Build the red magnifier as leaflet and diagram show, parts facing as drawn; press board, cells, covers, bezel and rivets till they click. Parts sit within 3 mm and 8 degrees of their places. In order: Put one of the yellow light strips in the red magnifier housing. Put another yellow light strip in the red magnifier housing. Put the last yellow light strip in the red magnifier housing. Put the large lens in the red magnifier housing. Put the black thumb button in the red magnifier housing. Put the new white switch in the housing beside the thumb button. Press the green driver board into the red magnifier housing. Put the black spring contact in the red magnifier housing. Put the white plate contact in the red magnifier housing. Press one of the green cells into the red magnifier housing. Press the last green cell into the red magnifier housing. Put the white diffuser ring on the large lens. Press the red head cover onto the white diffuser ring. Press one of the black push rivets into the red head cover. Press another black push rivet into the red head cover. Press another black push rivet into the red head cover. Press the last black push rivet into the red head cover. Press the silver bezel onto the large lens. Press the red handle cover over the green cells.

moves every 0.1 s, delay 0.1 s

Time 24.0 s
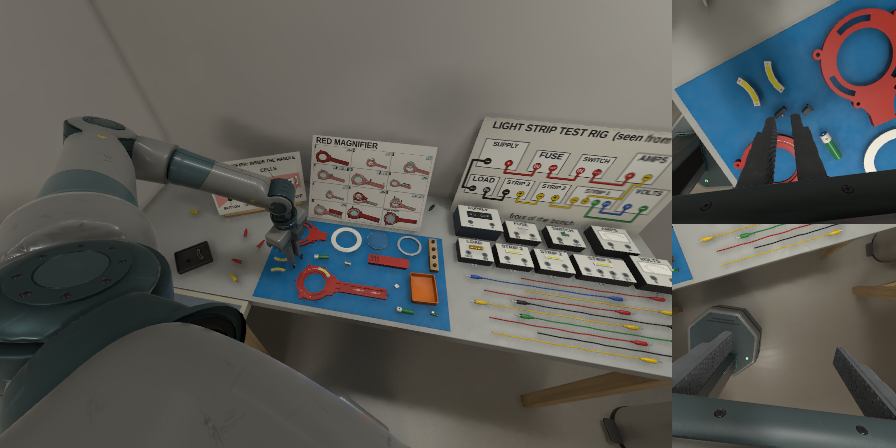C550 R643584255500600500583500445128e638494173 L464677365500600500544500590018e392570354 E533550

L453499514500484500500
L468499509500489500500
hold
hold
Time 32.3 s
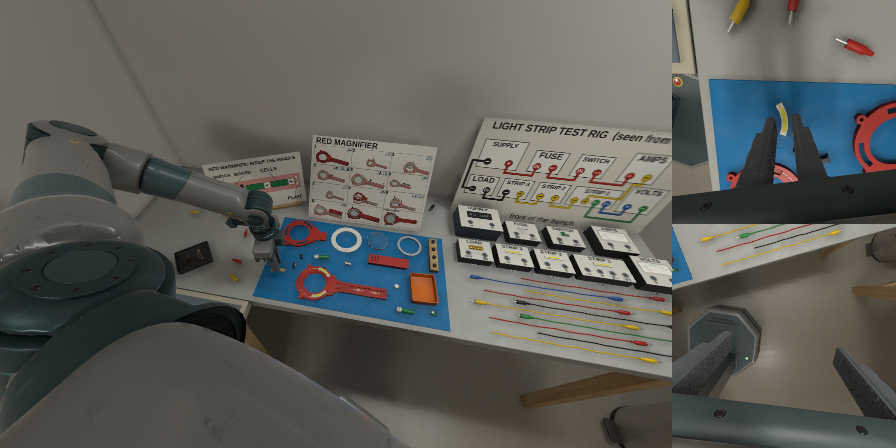C550 R643584255500600500583500445128e638494173 L452683359500600500501500600019e382568347 E533550

L500512499
L500508499
hold
hold
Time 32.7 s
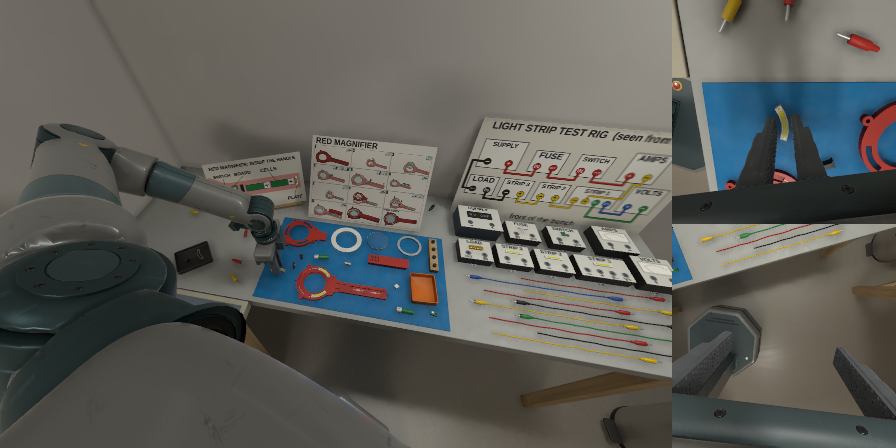C550 R643584255500600500583500445128e638494173 L453687359500600500504500600019e384570348 E533550

L500500499
hold
L500500500500500500490
hold
hold
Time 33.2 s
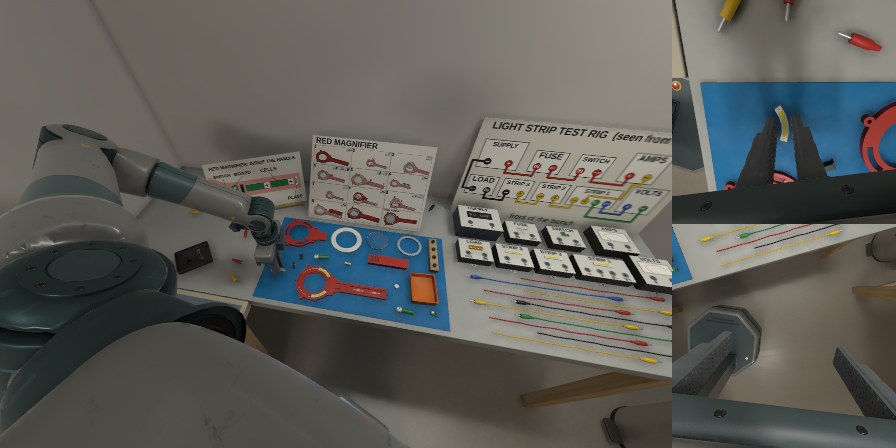C550 R643584255500600500583500445128e638494173 L453687359500600500504500600019e384571348 E533550

L499499499500500500497
hold
hold
L500499499
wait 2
L500494499
L500489499500498500500
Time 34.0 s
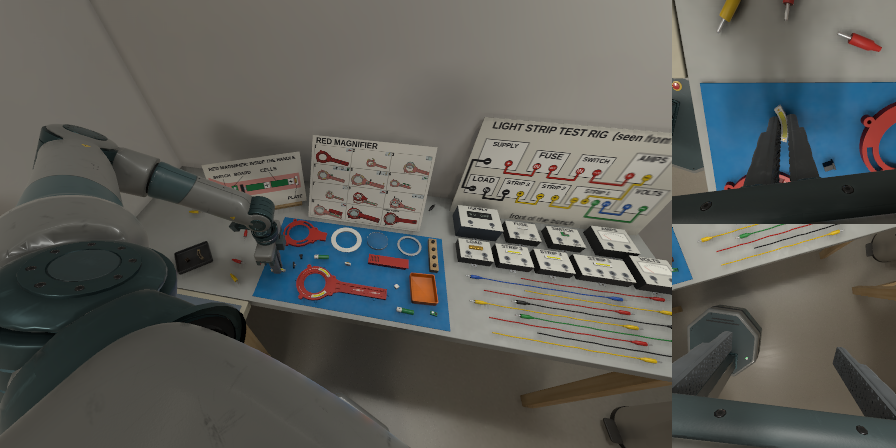C550 R643584255500600500583500445128e638494173 L453687359500600500504500600010e384571348 E533550

L503483497500489500500
L508480495500476500500
L517481491500461500500
L523485487500450501500e512506509
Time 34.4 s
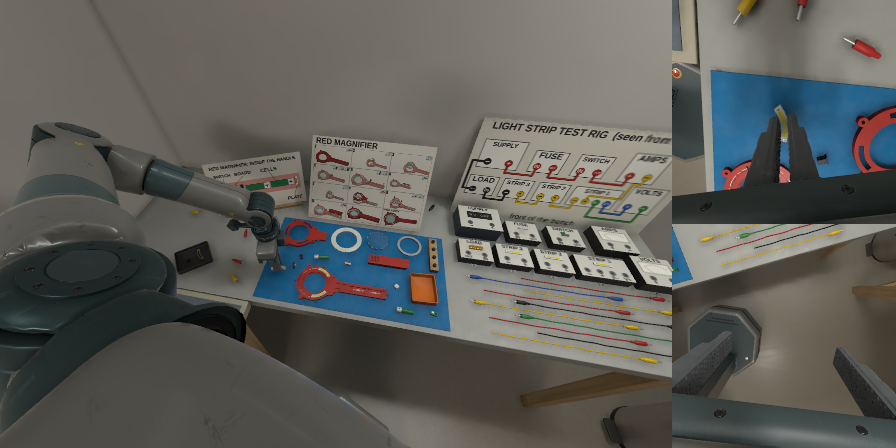C550 R643584255500600500583500445128e638494173 L454682359500600500489500599010e383569348 E533550

L529491484500443500500e517510512
L531495484500440500500
L531500483500439500500
L530504484500441500500
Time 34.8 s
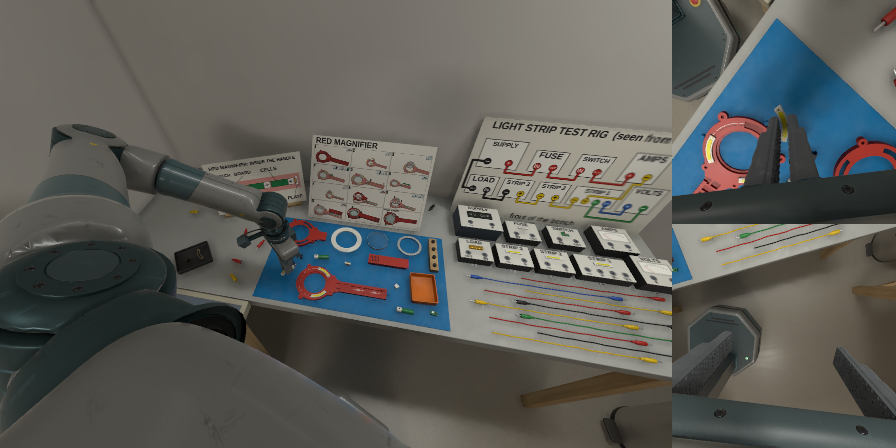C550 R643584255500600500583500445128e638494173 L463679354500600500432500573010e387572351 E533550

L524511486500449500500
L517514490500459500500
L509512494500474500500
hold
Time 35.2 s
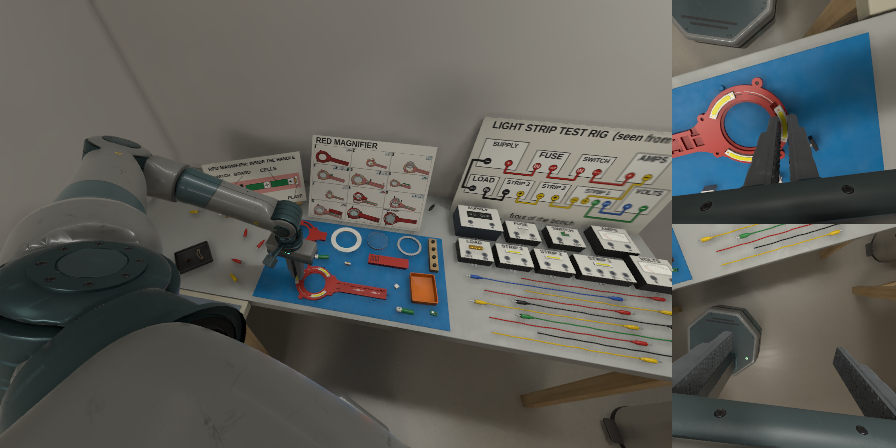C550 R643584255500600500583500445128e638494173 L471683350500600500403500526010e393579353 E533550

hold
L500500499
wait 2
L499501500500499500500
L499503500
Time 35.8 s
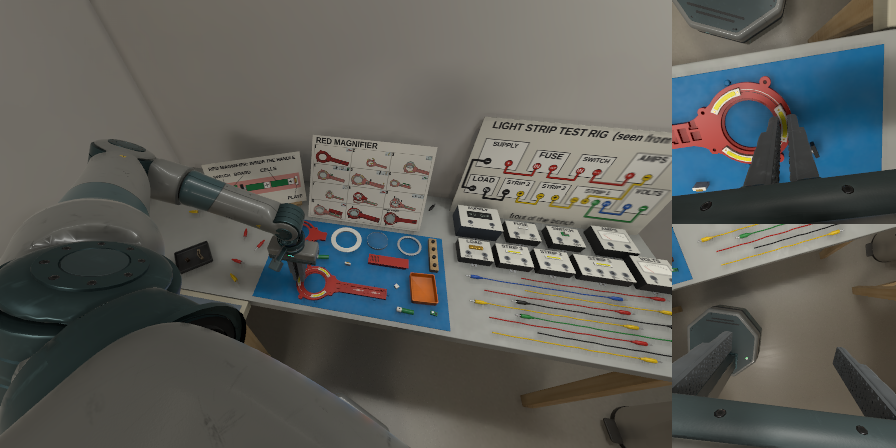C550 R643584255500600500583500445128e638494173 L472684349500600500402500519010e395581353 E533550

L499505500
L499505499
L500505499
L500505499e504501502
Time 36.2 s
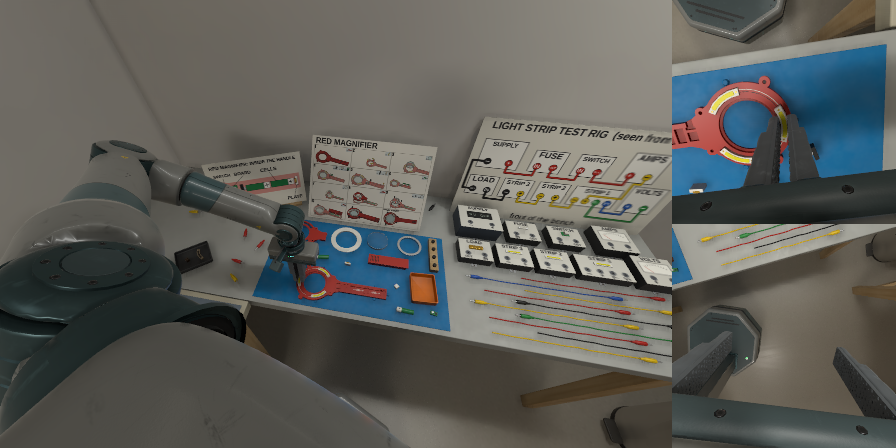C550 R643584255500600500583500445128e638494173 L471685350500600499402500518010e395582353 E533550

Le504500502
hold
hold
hold
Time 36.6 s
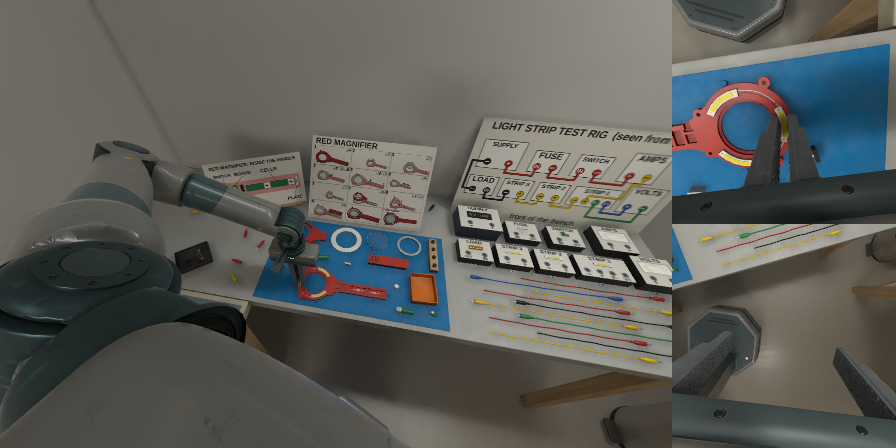C550 R643584255500600500583500445128e638494173 L472687350500600499402500518010e396582354 E533550

L499500499500500500506
hold
hold
hold
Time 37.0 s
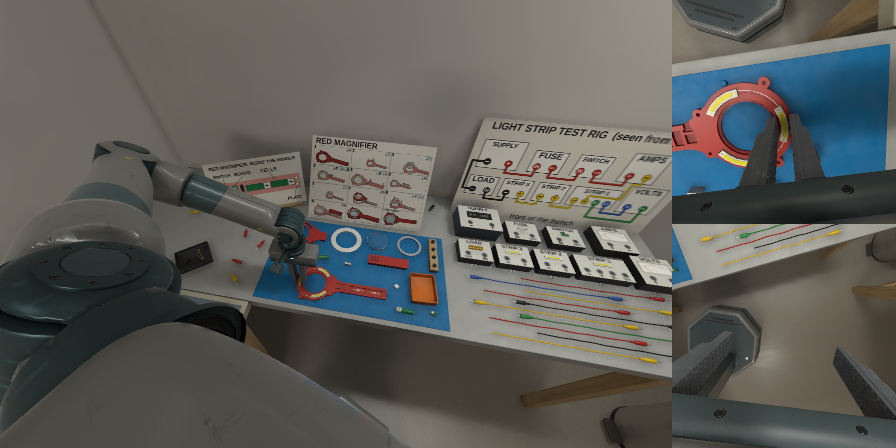C550 R643584255500600500583500445128e638494173 L472687350500600500402500518016e396582354 E533550

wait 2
L500497500
L500493500
L500488500
L504482502501501500500
L511478506500504500540
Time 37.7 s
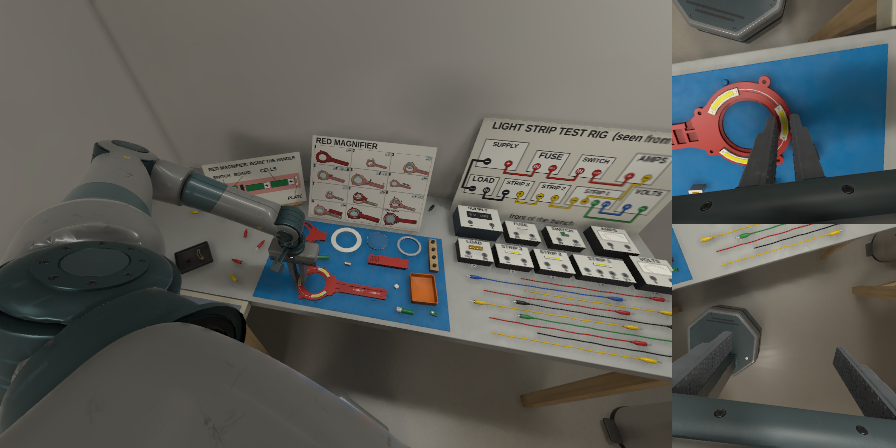C550 R643584255500600500583500445128e638494173 L472686350500600500402500518016e395581354 E533550

L525477514500507500540
L541479523500510500540
L554485531500512500527e548505525
L562491536500514500500e558506527
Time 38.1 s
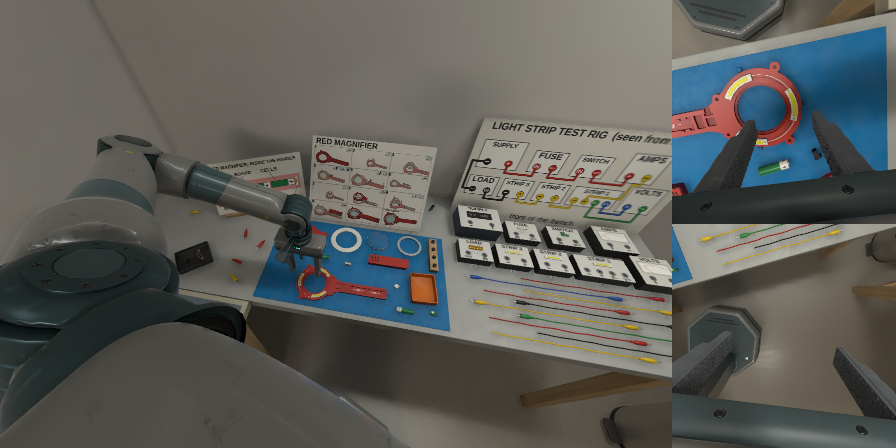C550 R643584255500600500583500445128e638494173 L478679354500600500403500524071e400580357 E533550

L566495538500515500500e563506526
L567497539500515500500e566506523
L567498539501515500500e567506519
L567498539501515499500e568504516
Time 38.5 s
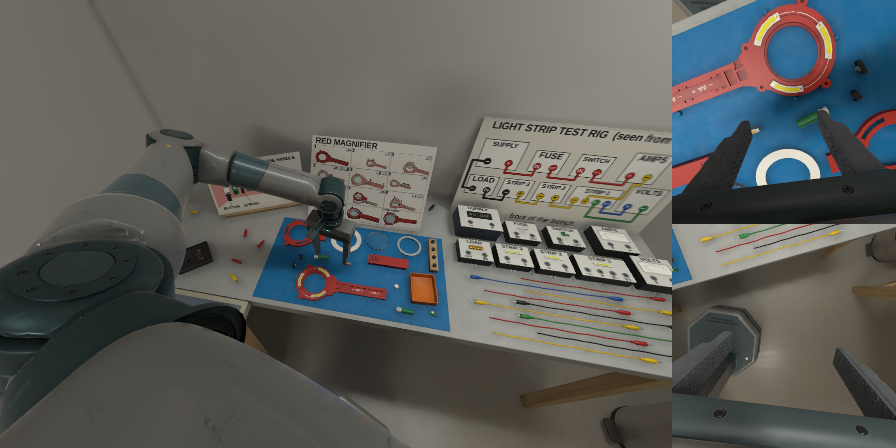C550 R643584255500600500583500445128e638494173 L499677366499600499408500540083e419582365 E533550

L567499538501515499500
L566499538501514499500
L560503534501513499500
L552507530501511499500
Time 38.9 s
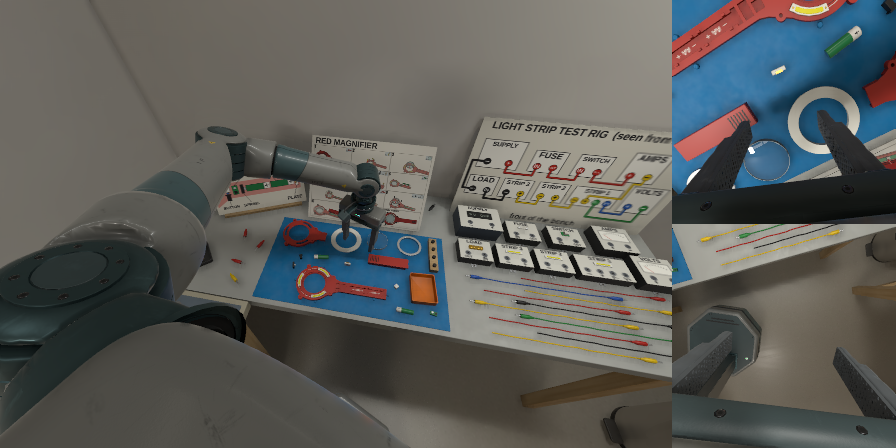C550 R643584255500600500583500445128e638494173 L521677379499600499416500555083e441583369 E533550

L536513521501509499500
L521516513501506499500
L508513506
L502508502
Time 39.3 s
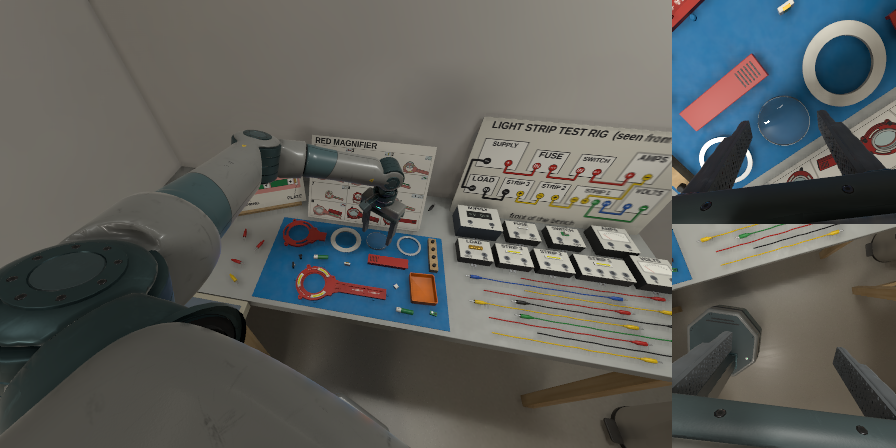C550 R643584255500600500583500445128e637494172 L535680387500600499423500564083e456586369 E533550

hold
hold
hold
hold
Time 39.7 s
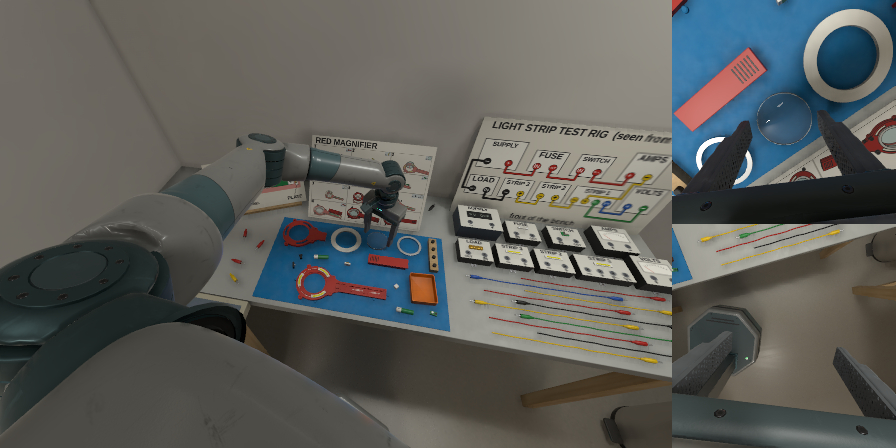C550 R643584255500600500583500445128e638494172 L536682387500600500424500565083e458587369 E533550

L499505500
L500510501
L500513501
L500511501
L499508500
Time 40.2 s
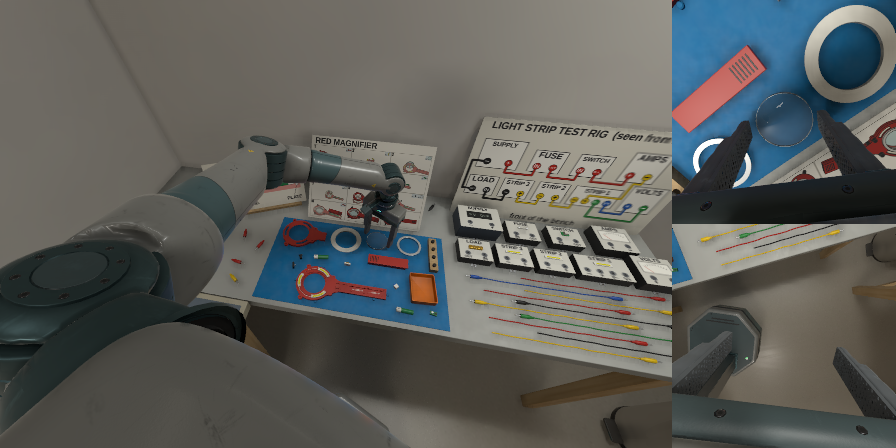C550 R643584255500600500583500445128e638494172 L537685388500600500424500565083e459588368 E533550

hold
hold
hold
hold
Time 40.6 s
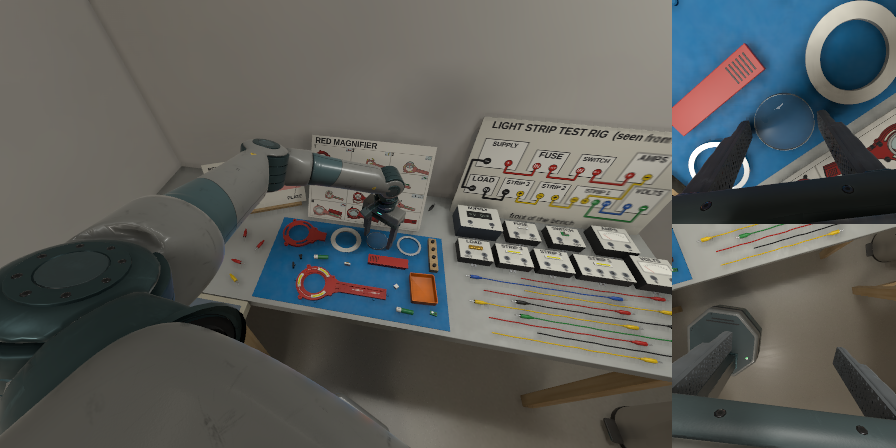C550 R643584255500600500583500445128e638494172 L537687388500600500424500565083e459590368 E533550

L499500500500500500488
hold
hold
L499499499
hold
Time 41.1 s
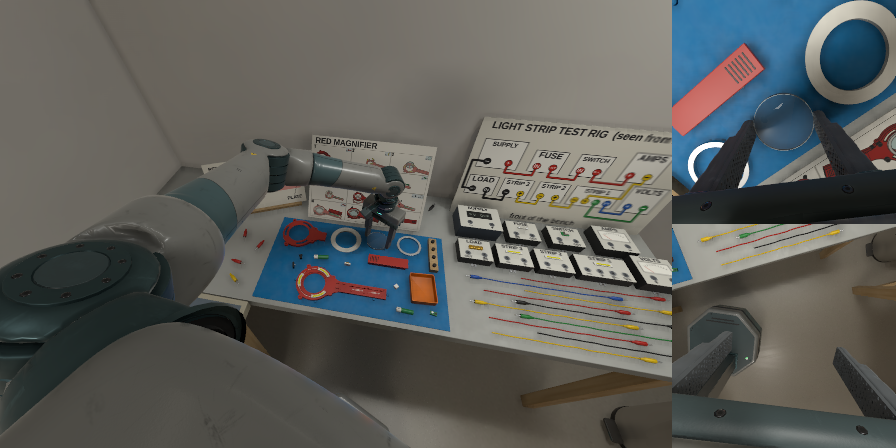C550 R643584255500600500583500445128e638494172 L537687388500600500424500565073e459590368 E533550

L499499499500500500496
hold
L499494499
L498488499
L495480497
L488476492
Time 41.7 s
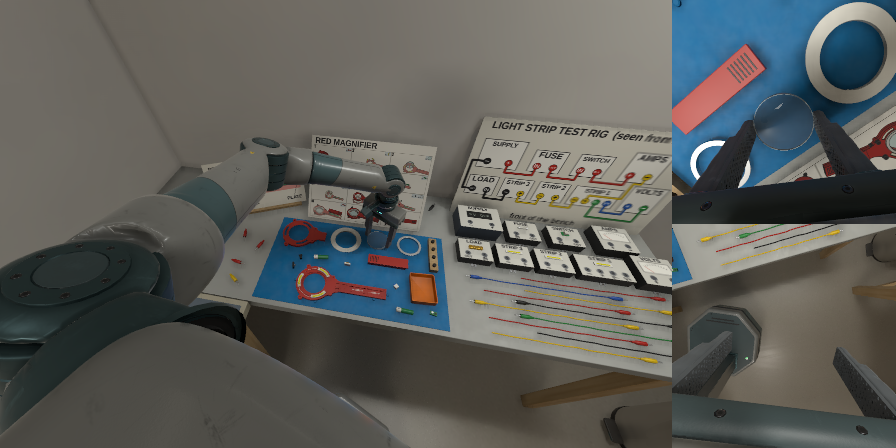C550 R643584255500600500583500445128e637494172 L537685388500600500424500565073e459589368 E533550

L473476481
L459479469
L444486459
L437492452e438493496
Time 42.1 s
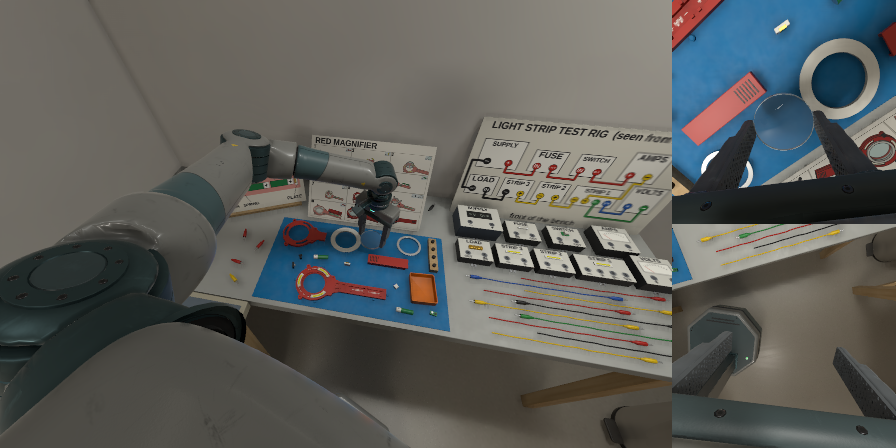C550 R643584255500600500583500445128e637494172 L530679383500600501424499565073e449585369 E533550

L432497449e437492493
L432499448
L431501447
L432501448
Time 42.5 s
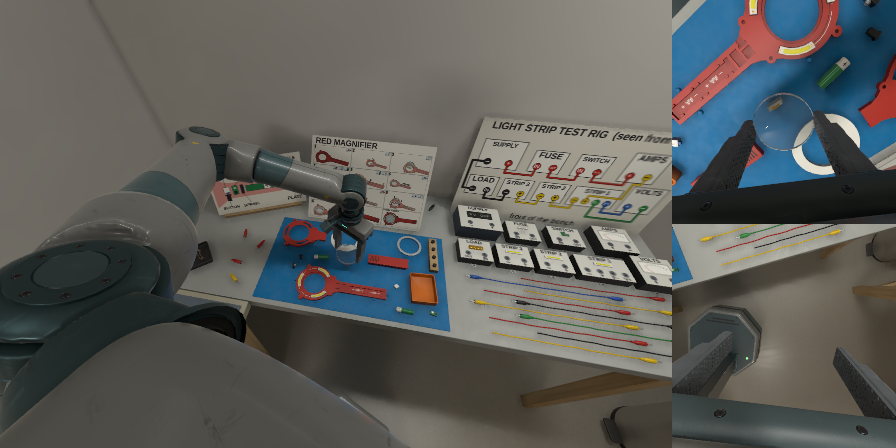C550 R643584255500600500583500445128e638494172 L507677366500600501424500565073e429582368 E533550

L437505452
L445510458
L461516469
L476519480
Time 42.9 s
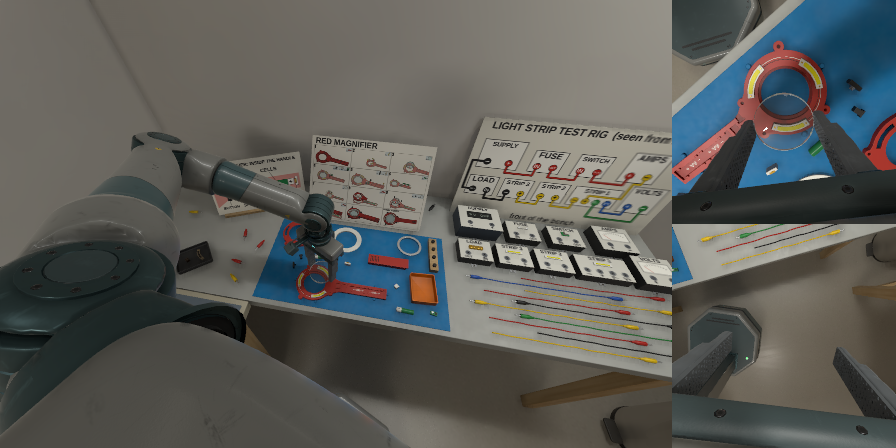C550 R643584255500600500583500445128e638494173 L487679351500600501424500565073e410582362 E533550

L488515490
hold
hold
hold
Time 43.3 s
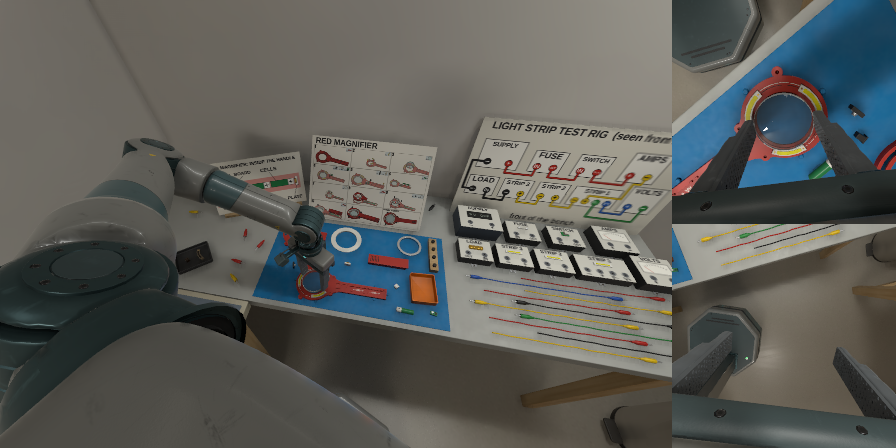C550 R643584255500600500583500445128e638494173 L483683347500600500424500565073e405584359 E533550

hold
L499501499
L499503500
L500504500e504500502
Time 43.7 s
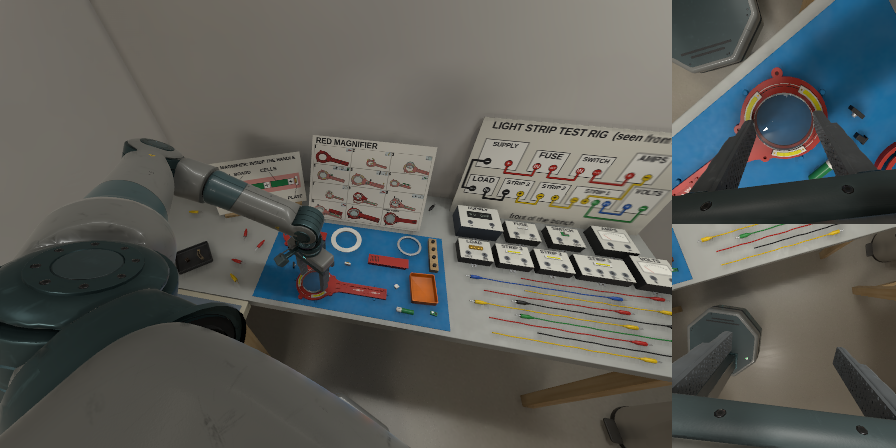C550 R643584255500600500583500445128e638494173 L483684347500600500424500565073e405584359 E533550

L500504500
L500504499
L499503499
L499502499
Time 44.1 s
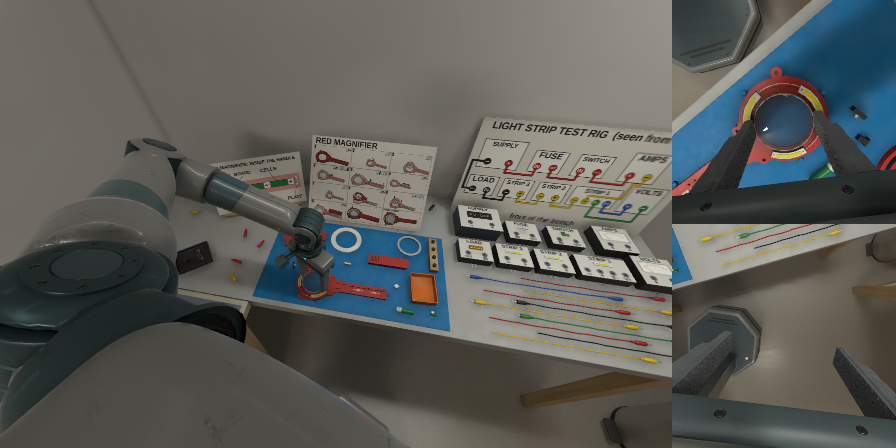C550 R643584255500600500583500445128e638494173 L483686347500600500424500565073e406584359 E533550

hold
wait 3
L499494499
L499489500500501499500
L497482504500505499500
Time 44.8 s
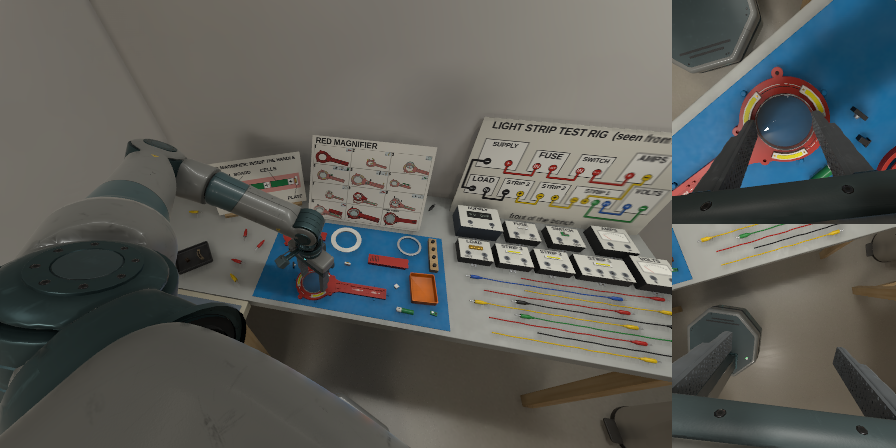C550 R643584255500600500583500445128e638494173 L483686347500600500424500565069e406584359 E533550

L494479510500511500500
L485482527500523500500
L477488542500534500460
L470495553500542500460
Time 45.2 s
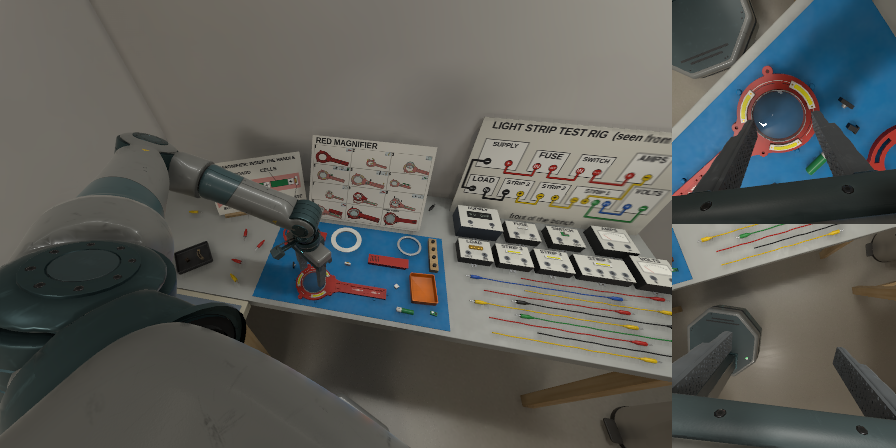C550 R643584255500600500583500445128e638494173 L481680351500600500431500573069e403580359 E533550

L470500554500543500460
L475507543500536500487
L483511529500526500500e499494501
L492511514500515500500
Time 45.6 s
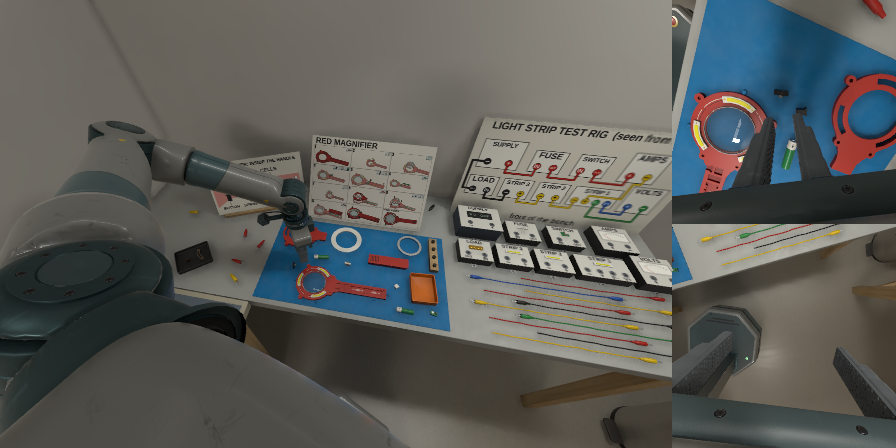C550 R643584255500600500583500445128e638494173 L473679366500600500466500594023e397573357 E533550

L497506506501507500500
hold
hold
hold
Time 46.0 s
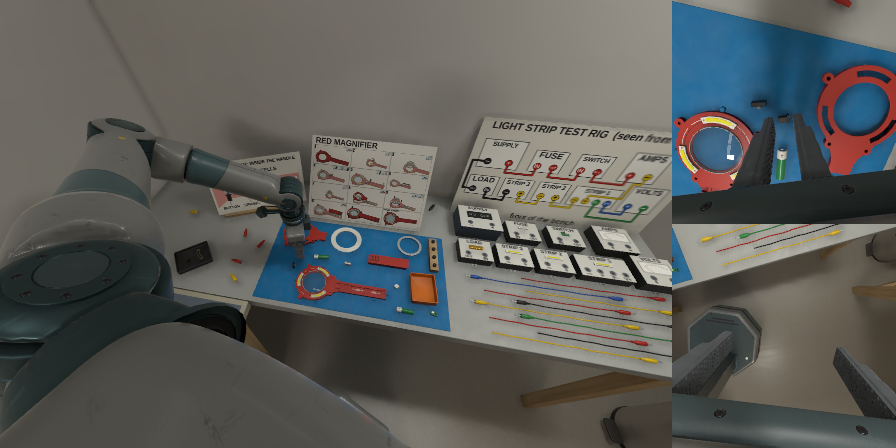C550 R643584255500600500583500445128e638494173 L470682371500600500483500599023e397573358 E533550

hold
hold
L500505499500499500500
L500510499500498500500
L500512499
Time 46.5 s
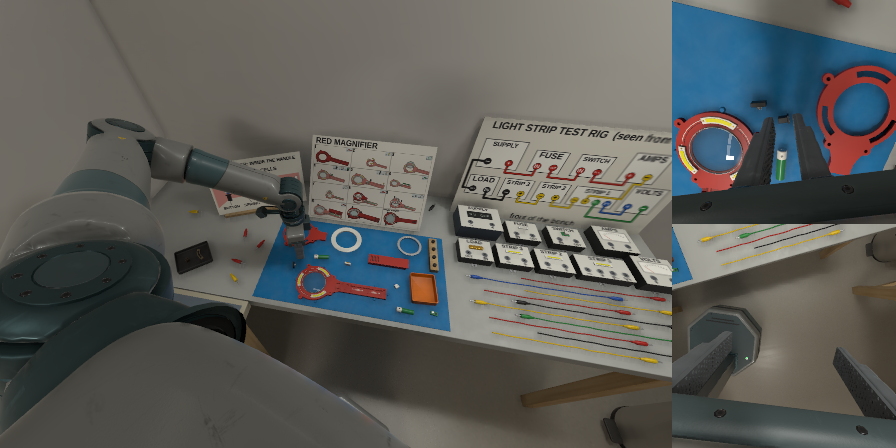C550 R643584255500600500583500445128e638494173 L470683371500600500483500599023e398573358 E533550

L499511499
L499507499
L499504499
hold
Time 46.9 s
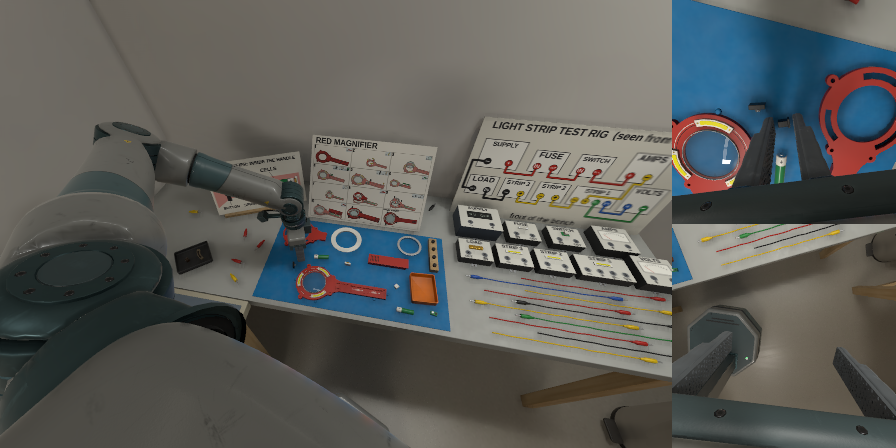C550 R643584255500600500583500445128e638494173 L470687371500600500482500598023e399575358 E533550

L500500499
hold
L500500499500500500488
hold
hold
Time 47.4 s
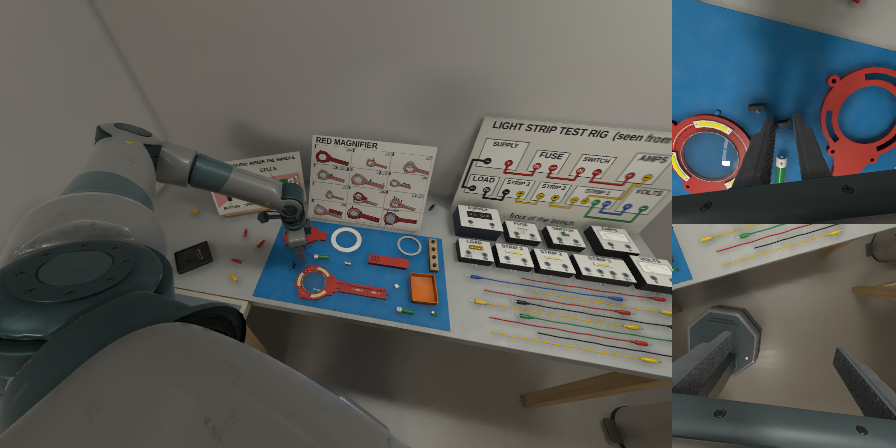C550 R643584255500600500583500445128e638494173 L470687371500600500482500598023e399575358 E533550

L499499499500500500497
hold
L499499499500500500496
L500498500
L500495500
L500490499
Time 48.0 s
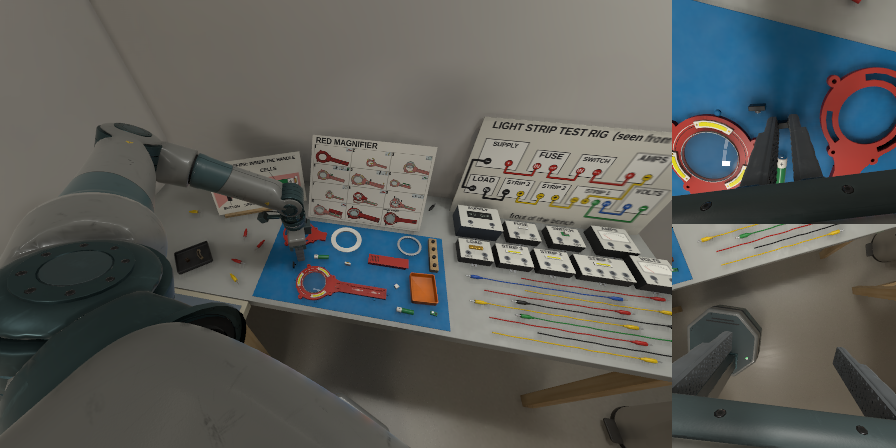C550 R643584255500600500583500445128e638494173 L470687371500600500482500598014e399575358 E533550

L501484497500501500500
L504480494500503500500
L514479484500506500500
L525481473500509500500
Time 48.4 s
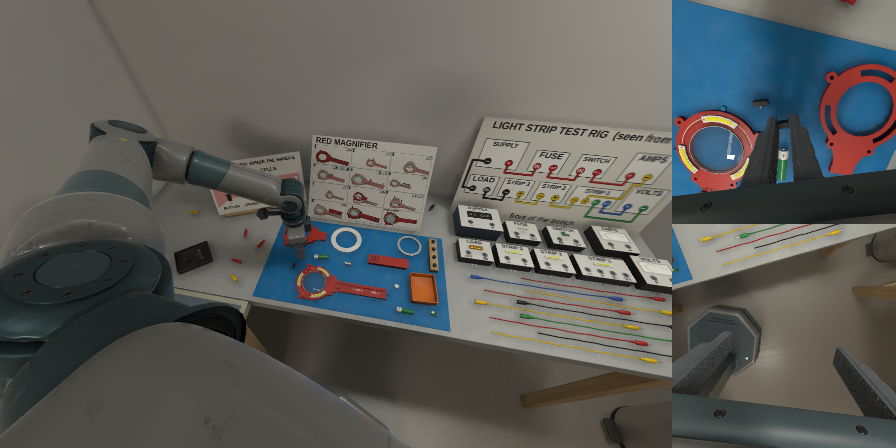C550 R643584255500600500583500445128e638494173 L471682370500600500483500599014e398574358 E533550

L537487461500513500500
L545493454500515500500e537512516
L550497449500516500500e546516518
L550499448500516500500e552518518
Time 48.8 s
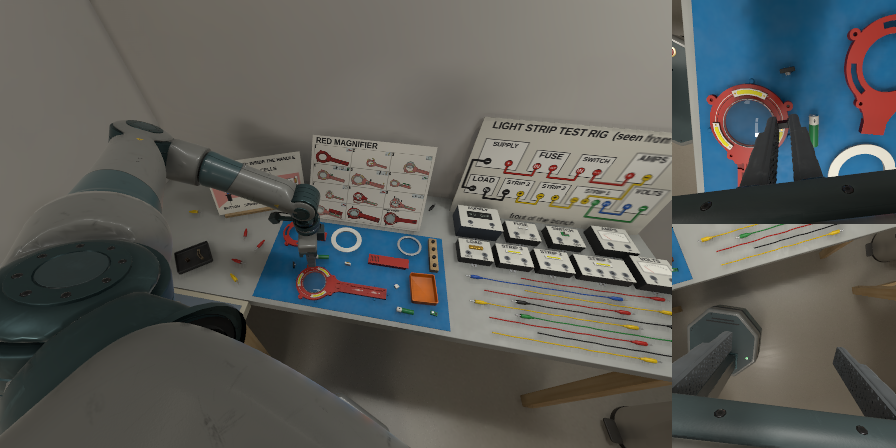C550 R643584255500600500583500445128e638494173 L483679358500600500497500600014e404575361 E533550

L545503452500515500500e550519515
L537508459499513500500
L526513471499510500500
L515516482499507500500
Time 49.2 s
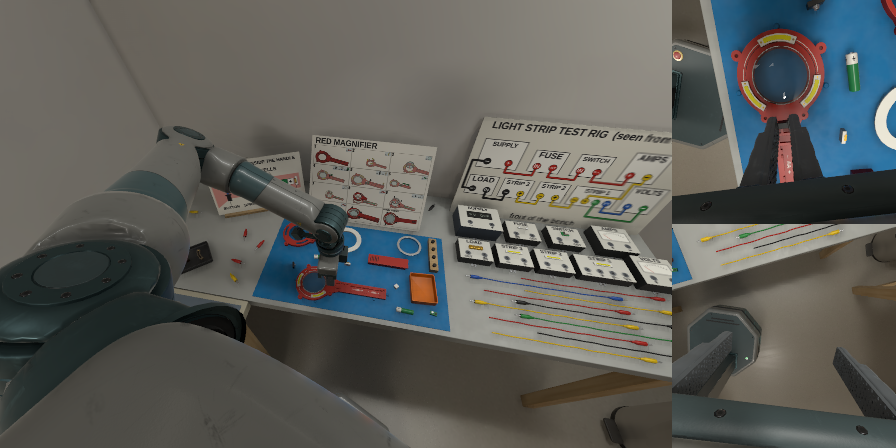C550 R643584255500600500583500445128e638494173 L497680343500600500514500599014e420581366 E533550

L507513491500504499500
hold
hold
hold
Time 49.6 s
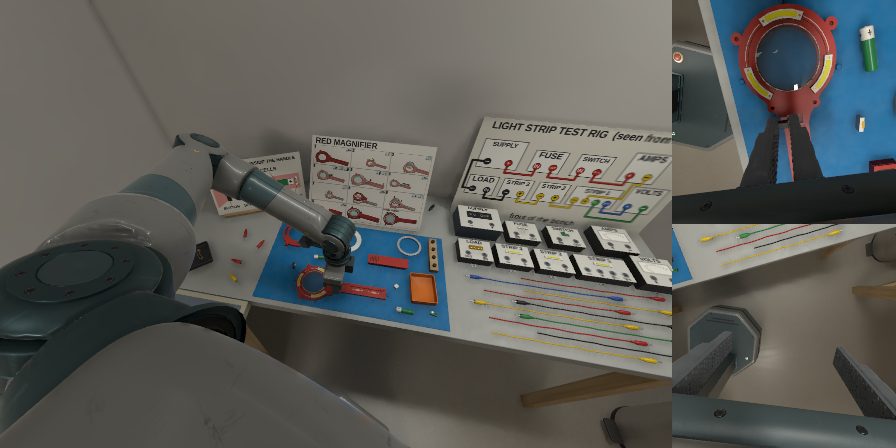C550 R643584255500600500583500445128e638494173 L500684340500600500519500598014e425585366 E533550

hold
L499501500
L499503500
L498505500500499500500
L499505500
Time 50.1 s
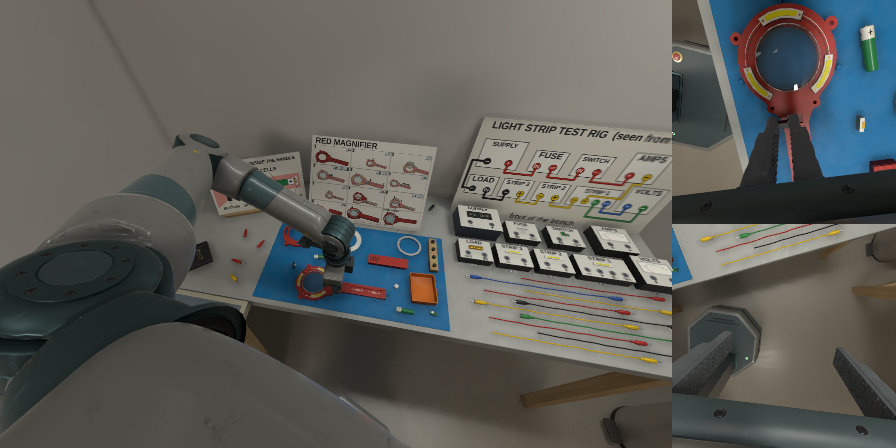C550 R643584255500600500583500445128e638494173 L500684340500600500519500598014e425586366 E533550

L499505500
L499505500
hold
L499502499
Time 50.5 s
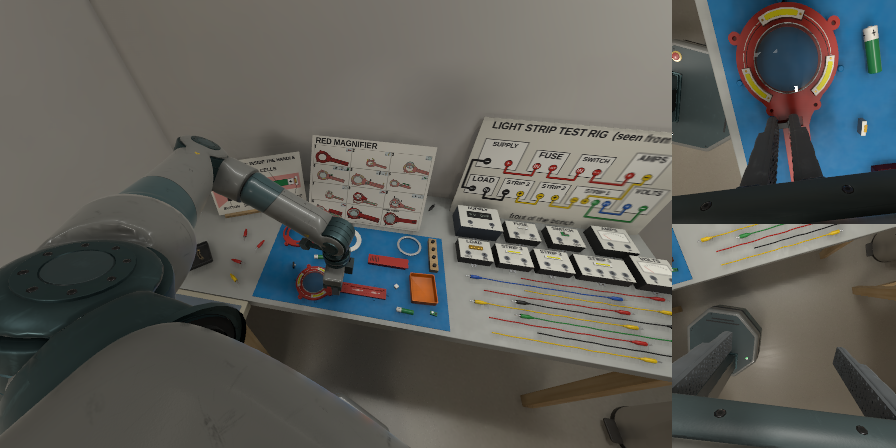C550 R643584255500600500583500445128e638494173 L500686341500600500518500598014e426587366 E533550

hold
hold
hold
L499500499500500500510
L499500499500500500506
